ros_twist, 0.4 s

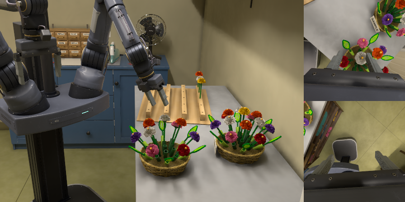R 390 -217 1204, 0 0 -100, 0 -100 0, 110. L 480 229 1023, 26 32 -91, 96 5 29, 62. Base. Camera 1312 -613 1512, -67 64 -38, 69 73 2

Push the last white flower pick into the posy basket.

right_twist: {linear: {x: 0.000, y: 0.001, z: 0.000}, angular: {x: 0.00, y: 0.00, z: 0.00}}
right_gripper: {position: 0.110}
left_twist: {linear: {x: -0.067, y: 0.228, z: 0.021}, angular: {x: 0.04, y: 0.13, z: -0.03}}
left_gripper: {position: 0.062}
cmd_vel: {linear: {x: 0.000, y: 0.000}, angular: {z: 0.000}}
